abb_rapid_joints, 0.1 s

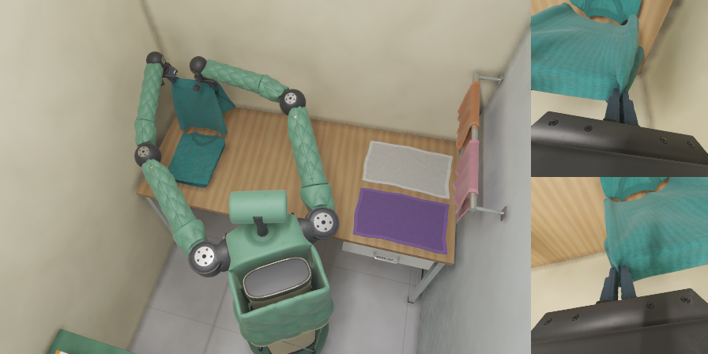R joints 113 9 -105 60 -85 88 -99, 1006 19 1241, 28 -18 -94, 54 84 0, 7. L joints 102 19 -86 39 95 -84 -12, 1124 213 1241, 29 -18 -94, 54 84 0, 4. Torso joints 663. Base. Camera -567 40 2698, 54 -7 -84, -28 -96 -10
T_ROB_R: MoveAbsJ [112.9,9.3,-104.8,60.0,-85.0,88.4,-99.4], vmax, fine, tool0;
T_ROB_R: g_MoveTo 6.7;
T_ROB_L: MoveAbsJ [102.3,19.2,-85.7,39.3,94.7,-84.2,-11.7], vmax, fine, tool0;
T_ROB_L: g_MoveTo 3.5;
Set_torso [663.3];
Set_base [0.0,0.0,0.0];

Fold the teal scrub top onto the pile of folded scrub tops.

T_ROB_R: MoveAbsJ [112.9,9.3,-104.8,60.0,-85.0,88.5,-99.4], vmax, fine, tool0;
T_ROB_R: g_MoveTo 7.4;
T_ROB_L: MoveAbsJ [102.4,19.2,-85.7,39.3,94.7,-84.2,-11.7], vmax, fine, tool0;
T_ROB_L: g_MoveTo 0.6;
Set_base [-0.1,0.0,0.0];
